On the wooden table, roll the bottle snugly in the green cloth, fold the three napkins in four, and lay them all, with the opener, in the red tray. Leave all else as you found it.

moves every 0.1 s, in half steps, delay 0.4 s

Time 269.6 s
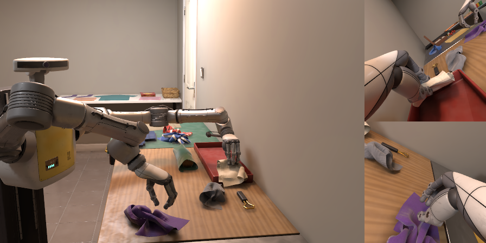C512 R483623512510599505597492477022t515531635i525570635m507570635r489570631e405533454 L554622609507586450488550586000t516463634i525448635m509446637r489449632e467584678

L496502509t504467486
L496502509t504467486
L496504507t504467486
L496504507t504467486
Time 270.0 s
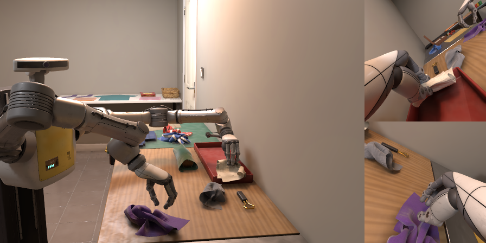C512 R483623512510599505597492477022t515531635i525570635m507570635r489570631e405533454 L553623611507586450488550586000t516463634i525448635m509446637r489449632e466585679

L496502507t504467486
L496500509t504467486
L496502509t504467486
L496502509t504467486
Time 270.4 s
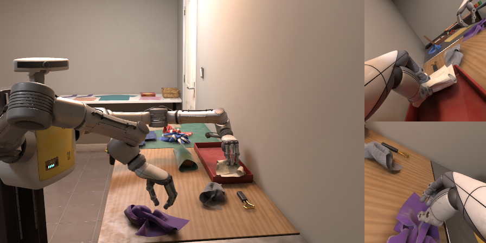C512 R483623512510599505597492477022t515531635i525570635m507570635r489570631e405533454 L553624614507586450488550586000t516463634i525448635m509446637r489449632e466585680

L494504507t504467486
L494504509t504467486e501518496
L496502509t504467486e501518494
L496502507t504467486e504508493
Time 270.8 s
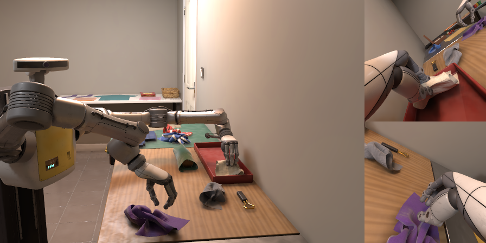C512 R483623512510599505597492477022t515531635i525570635m507570635r489570631e405533454 L553625616507586450488550586000t516463634i525448635m509445637r489449632e465586680

L496502507t504467486e506500493
L496502509t504467486
L496502509t504467486
L496504509t504467486
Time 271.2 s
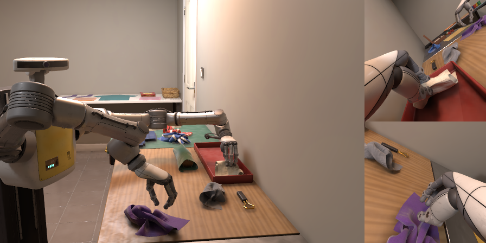C512 R483623512510599505597492477022t515531635i525570635m507570635r489570631e405533454 L553627618507586450488550586000t516463634i525448635m509445637r489449632e464588681

L496504509t504467486
L496502507t504467486
L496502507t504467486
L496504507t504467486
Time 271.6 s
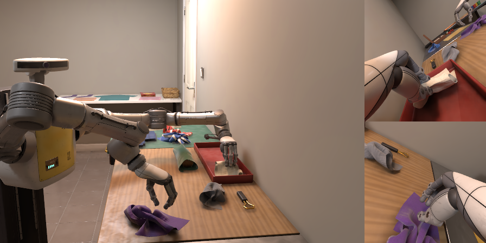C512 R483623512510599505597492477022t515531635i525570635m507570635r489570631e405533454 L552628620507586450488550586000t516463634i525448635m509446637r489449632e464588682

L496502507t504467486
L496502507t504467486
L496502509502500500500t504467486
L494504509t504467486
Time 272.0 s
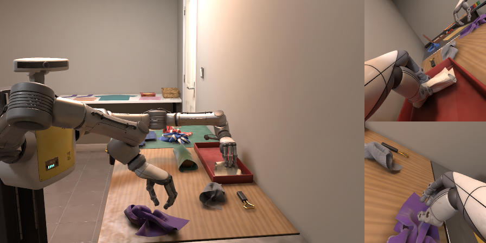C512 R483623512510599505597492477022t515531635i525570635m507570635r489570631e405533454 L552629622507586450488550586000t516463634i525448635m509446637r489449632e464589682

L494504507t504467486
L496504507t504467486
L496502507t504467486
L496502507502500500500t504467486
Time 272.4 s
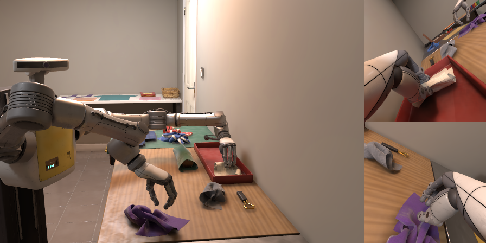C512 R483623512510599505597492477022t515531635i525570635m507570635r489570631e405533454 L552630624507587451488550586000t516463634i525448635m509446637r489449632e464589682

L496504509t504467486
Lt504467486
L496500501t504467486
Lt504467486
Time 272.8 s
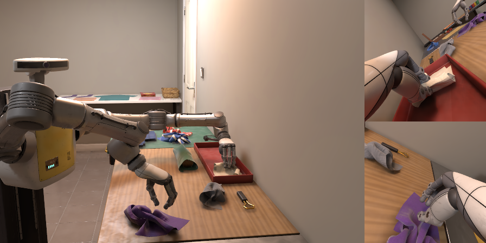C512 R483623512510599505597492477022t515531635i525570635m507570635r489570631e405533454 L552632626507587451488549586000t516463634i525448635m509446637r489449632e463590683

L496496499t504467486
Lt504467486
L498498501500500498500t504467486
L497502503t504467486
L497504505t504467486
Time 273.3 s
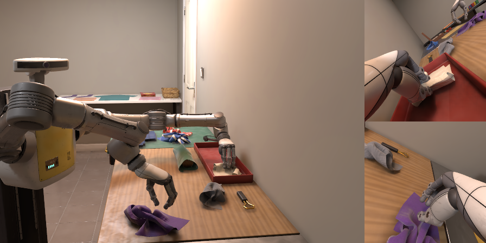C512 R483623512510599505597492477022t515531635i525570635m507570635r489570631e405533454 L551633628507587452487549586000t516463634i525448635m509446637r489449632e463590683

L497502505t504467486
L497500503t504467486
Lt504467486
L496498499t504467486
Lt504467486
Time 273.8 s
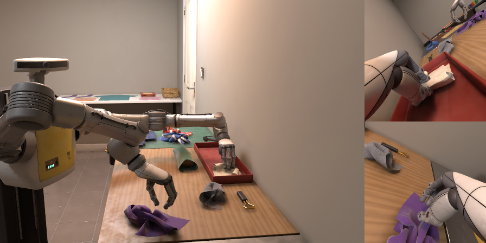C512 R483623512510599505597492477022t515531635i525570635m507570635r489570631e405533454 L551633629507587452488549586000t516463634i525448635m509446637r489449632e463590683

Lt504467486
Lt504467486
Lt504467486
Lt504467486
Lt503471488i496514494m497510494r500498500
L496498499t501484494i499500499m498500497r500492500
L496500499502500500500t500500499i501488500m499489500r500485500
Lt499506500i503485500m500485499r500488500
Lt498510501i501485499m500487499r500492499
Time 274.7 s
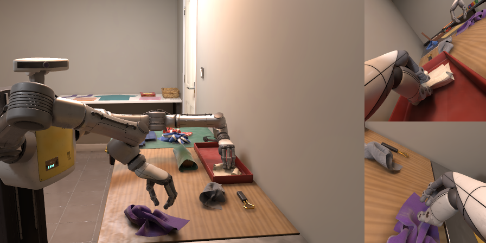C512 R483623512510599505597492477022t515531635i525570635m507570635r489570631e405533454 L551634629507587452488549586000t516463634i525448635m509446637r489449632e463591683

L498496501502502499500t499507501i501492500m500494499r500494500
L497494503504502499500i500498500
L496492507508500502500
L495492511510498502500
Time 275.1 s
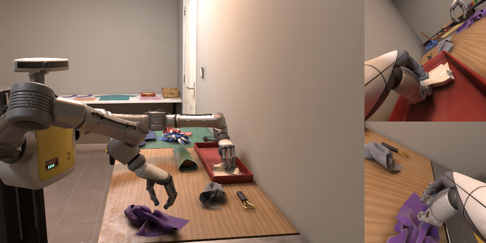C512 R483623512510599505597492477022t515531635i525570635m507570635r489570631e405533454 L551634629507588452488548587009t517462633i524437635m507436636r489436632e463591683

L495492513510500500500t500499500i500501500
L495492513512500501500
L494492515516500502500
L494490515516500502500
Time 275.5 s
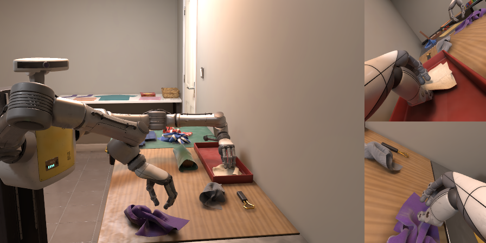C512 R483623512510599505597492477022t515531635i525570635m507570635r489570631e405533454 L551634631506589455488545588023t515469634i525430635m507430635r489430631e463589683

L494490517516500502500
L491488518514498501500
L491484518512498501500
L491482518512498503500
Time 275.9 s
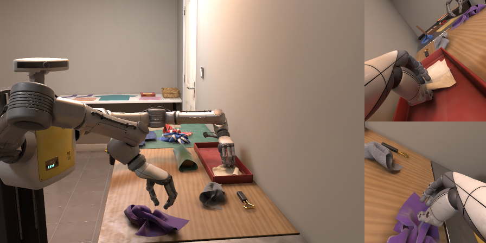C512 R483623512510599505597492477022t515531635i525570635m507570635r489570631e405533454 L551633634505593464487537592022t515468634i525431635m507430635r489430632e463586684

L490478516510496502500e497478505
L489472512510494500500e493472511
L487468503508494500500
L484460498508492502500
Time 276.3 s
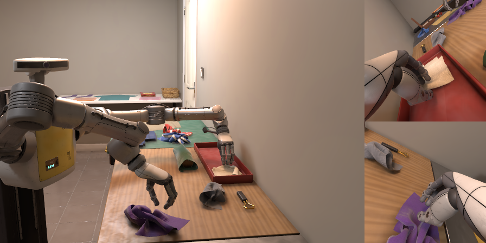C512 R483623512510599505597492477022t515531635i525570635m507570635r489570631e405533454 L550631639504596474486526595022t515468634i525431635m507430635r489430632e462582686

L479450495506490501500
L475450494506490501500
L475452494504492501500
L477456494502492500500
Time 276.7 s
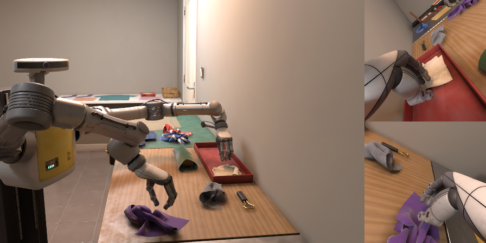C512 R483624512510599505597492477022t515531635i525570635m507570635r489570631e405534454 L548626642504598481482519596022t515468634i525431635m507430635r489430632e459577690

L481464495502492500500
L486476497
L492488498
L496496499500500500500
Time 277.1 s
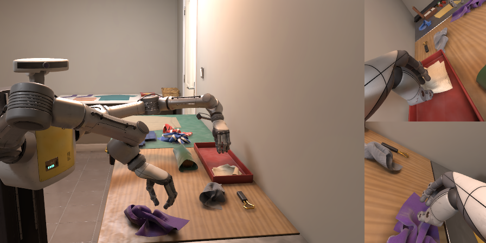C512 R483623512510599505597492477022t515531635i525570635m507570635r489570631e405534454 L543616641504599486475515596021t515468634i525431635m507430635r489430632e454570695

L498498500
hold
Re510496502 L495496488500496500500t499504500i500496500m500496500r500496500e502492499
L488498472502490500500t499508500i500492500m500493500r500492500
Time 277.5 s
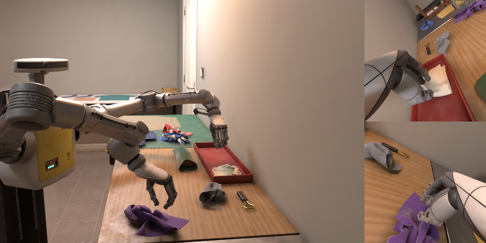C512 R483623512510599505597492477022t515531635i525570635m507570635r489570631e405534454 L541611641504599487472514595021t515468634i525431635m507430635r489430632e451567697

L482498456502486500500
L479500445502482500500
L478496433502476500500t500501500
L474496423502472500500
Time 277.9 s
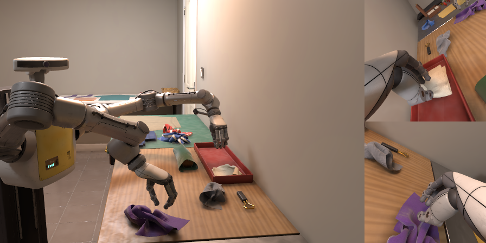C512 R483623512510599505597492477022t515531635i525570635m507570635r489570631e406533454 L541611639504599487469513594026t515470634i525428635m507428635r489428632e451567698

L471496417502470500500
L472498415502470500500
L472498415502468500500e519494480
L473498417502468500500e528498472
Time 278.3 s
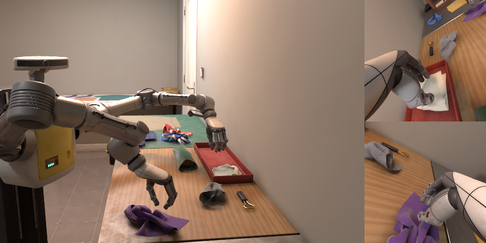C512 R483623512510599505597492477022t515531635i525570635m507570635r489570631e406533454 L536611627505599490454511588037t514476634i525423635m507423635r489422632e449564699

L475498418500468500500e536508464
L479498420500468502500
L481498421500468502500
L480498423501468502500
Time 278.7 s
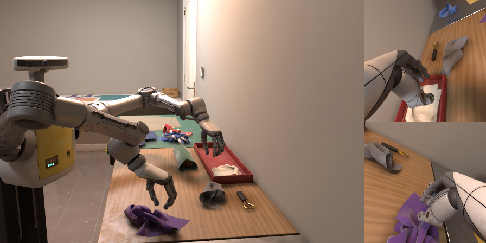C512 R483623512510599505597492477022t515531635i525570635m507570635r489570631e406533454 L530611609506600494435509575037t514476634i525423635m507423635r489422632e451561697

L480500423501468502500
L483502421501466502500
L483508421501466502500
L484512424501466502500e545508412
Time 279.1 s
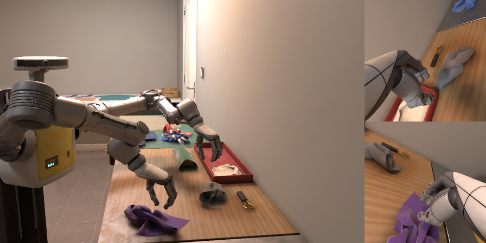C512 R483623512510599505597492477022t515531635i525570635m507570635r489570631e406533454 L526611591506600496419507558037t514476634i525423635m507423635r489422632e459564689

L485516426501466502500
L486520433501466502500
L486522441501470502500
L490524450501478502500
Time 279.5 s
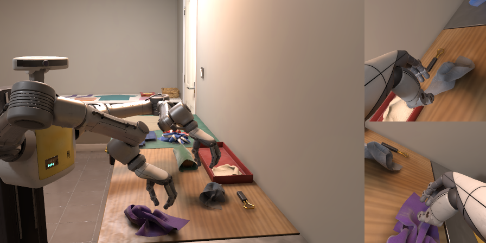C512 R483623512510599505597492477022t515531635i525570635m507570635r489570631e406533454 L522613574504600498406504535037t514476634i525423635m507423635r489422632e469567673

L493530461500484500500
L494536474500486500500
L496540483500490500500
L497538489500494500500
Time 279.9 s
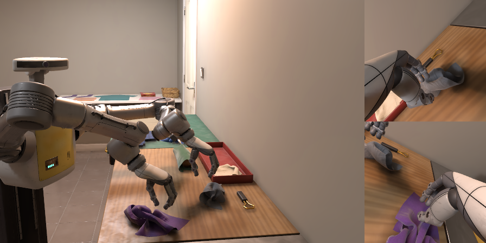C512 R483623512510599505597492477022t515531635i525570635m507570635r489570631e406533454 L519618560502600500401502512037t514476634i525423635m507423635r489422632e476569654

L498528493
hold
L498500501
hold
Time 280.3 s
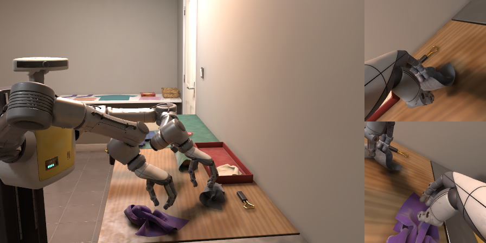C512 R483623512510599505597492477022t515531635i525570635m507570635r489570631e406533454 L519626555501600501400501502037t514476634i525423635m507423635r489422632e478574645

L498498501
hold
hold
L500500502
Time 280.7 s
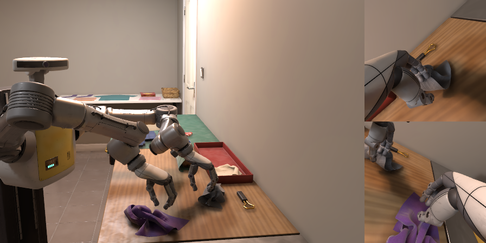C512 R483623512510599505597492477022t515531635i525570635m507570635r489570631e406533454 L519629554502600501400502502037t514476634i525423635m507423635r489422632e479577644

hold
L500498502
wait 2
L498506501e501502496
L498512501e501506496
L496518501e501508496
L496522501
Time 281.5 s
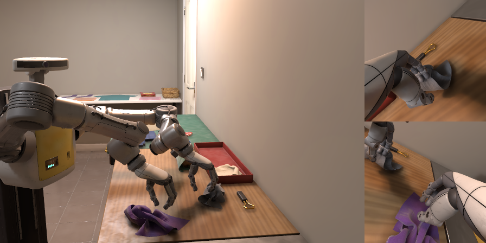C512 R483623512510599505597492477022t515531635i525570635m507570635r489570631e406533454 L519629554502600500400502502037t514476634i525423635m507423635r489422632e479577644

L496518501
L496518501498498500500
L498518501
L498514500
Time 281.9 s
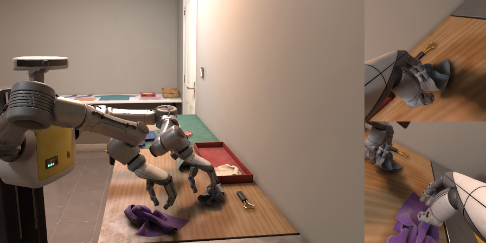C512 R483624512510599505597492477022t515531635i525570635m507570635r489570631e406533454 L519632554502600500400502502037t514476634i525423635m507423635r489422632e479578644

Lm500500501
hold
L498500501
hold
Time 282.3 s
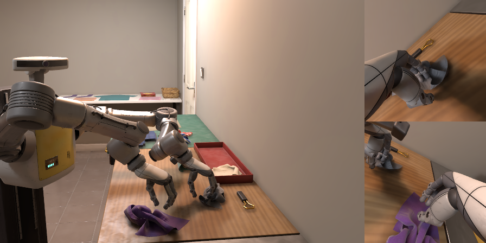C512 R483623512510599505597492477022t515531635i525570635m507570635r489570631e406533454 L518636554502600500400502501037t514476634i525423635m507423635r489422631e478580644

Li500500501
L498502501
L498504501r500501500
hold
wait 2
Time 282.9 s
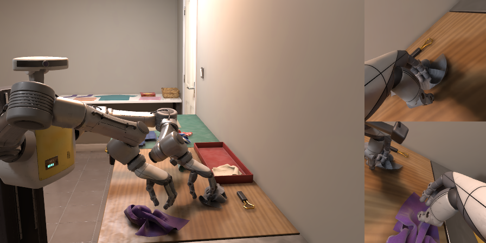C512 R483623512510599505597492477022t515531635i525570635m507570635r489570631e406533454 L518637554502600500400502501037t514476634i525423635m507423636r489422631e479581644

hold
Li500500499
Lt500499500i500503499m499501499r500501500
Lt501496500i500506500m500505500r500504500
Lt501495500i500504500r500505500
L498502500t501495500i500504500m500504500r500505500
Lt501496500i500505500m500505500r500505500
Lt501496500m500505500r500505500
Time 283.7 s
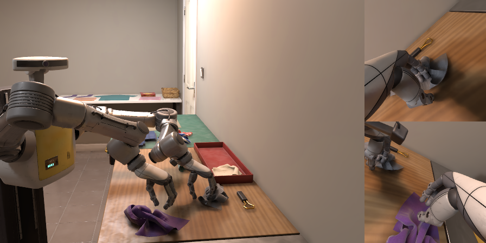C512 R483623512510599505597492477022t515531635i525570635m507570635r489570631e406533454 L518637554502600500400502501036t514476634i525424635m506423635r489423631e478581644

L498500501t501496500i500505500m500504500r500505500
L498502501t501496500i500505500m500505500r500505500
L498504501t501496500i500505500r500505500
L498506501t501496500i500505500m500504500r500505500
